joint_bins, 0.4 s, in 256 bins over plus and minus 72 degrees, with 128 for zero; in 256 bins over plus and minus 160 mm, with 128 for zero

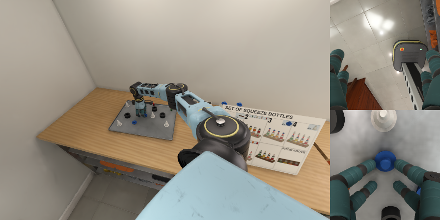R joints 70 44 -84 45 86 -74 -121, 569 -431 29, 0 0 -100, -52 85 0, 25, tips 19 -20 132, 19 21 131, -19 20 131, -19 -20 131. L joints 105 70 -94 103 -83 98 -57, 455 342 264, 0 0 -100, 0 -100 0, 112, tips 19 66 131, 19 -66 131, -19 -66 131, -19 66 131. Torso joints 780. Base. Head -54 44. Camera 102 -67 624, 41 -58 -70, -81 -58 0

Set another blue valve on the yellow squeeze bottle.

128 128 128 128 128 128 128 32 128 133 129 128 123 128 128 124 128 128 132 129 128 128 128 128 128 128 128 255 128 128 128 128 128 128 128 128 128 128 128 128 128 128 128 128 128 128
